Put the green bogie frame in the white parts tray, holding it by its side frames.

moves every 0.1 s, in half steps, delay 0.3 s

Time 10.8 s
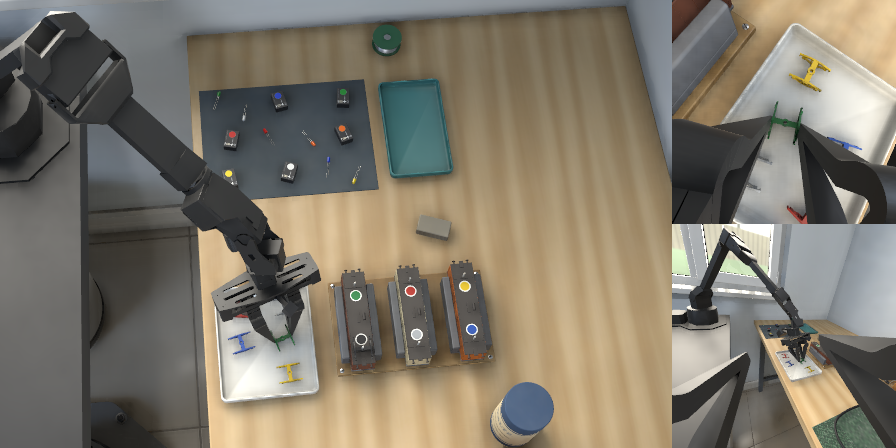C567 R442795292528509596590462477066 L490860356513591462406498465026

hold
L508480499498498496500
L512470499497498492508
L512466499
L512466499
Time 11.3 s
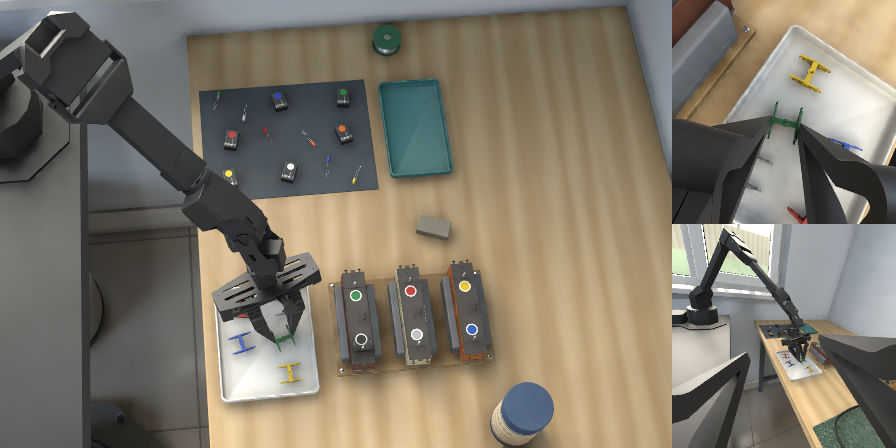C567 R442795292528509596590462477066 L490860356513591461406499465026

hold
L512464497
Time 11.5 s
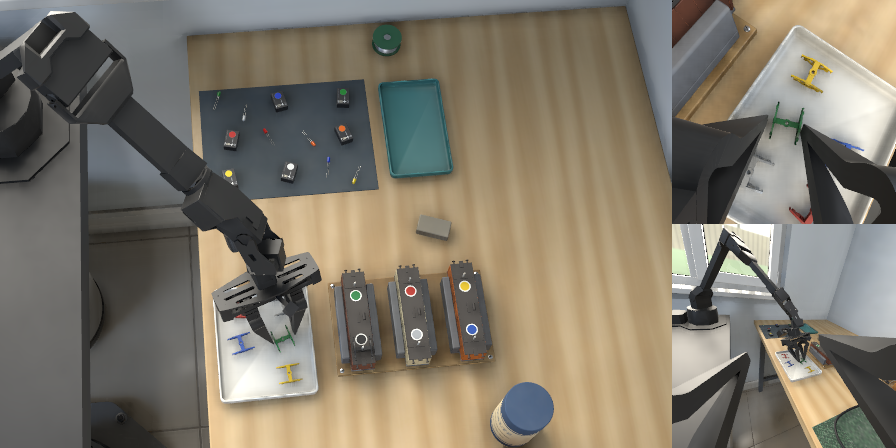C567 R442795292528509596590462477066 L490860356514591461407499464034

L516452496
L517436494495498491500
L517420494
L516408496
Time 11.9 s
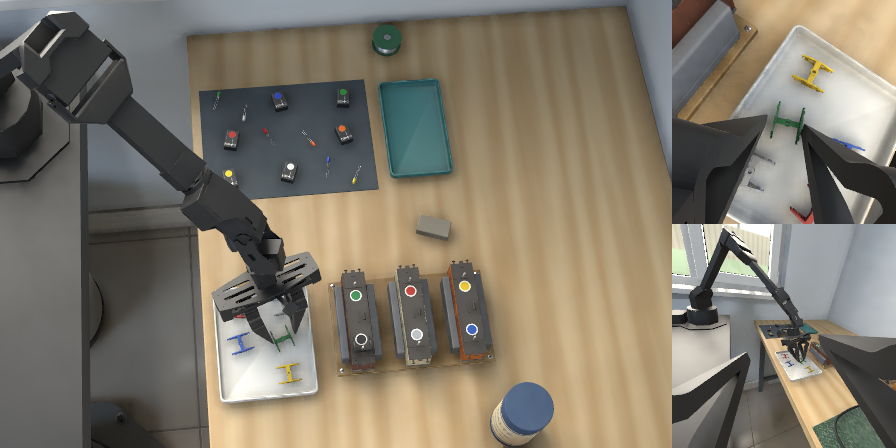C567 R442795292528509596590462477066 L490860356514591462406499465034

L504402504495500493500
L495398513497500494500
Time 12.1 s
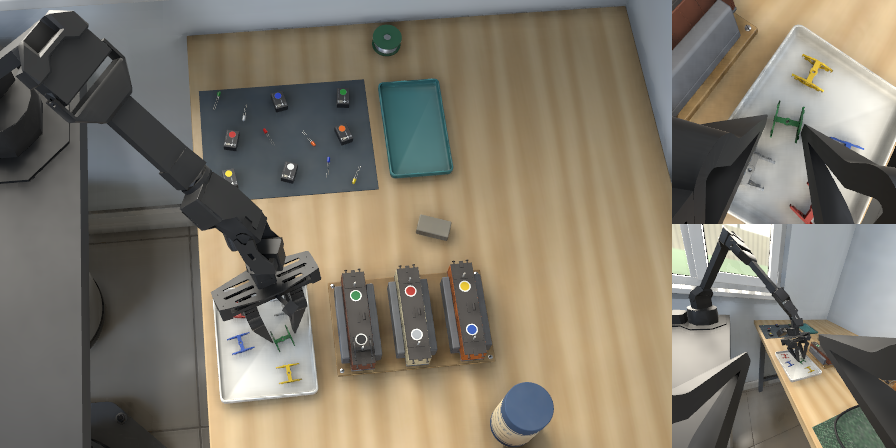C567 R442795292528509596590462477066 L490859356514591462407499464034

L491390525498500496500
L488384534498500496532
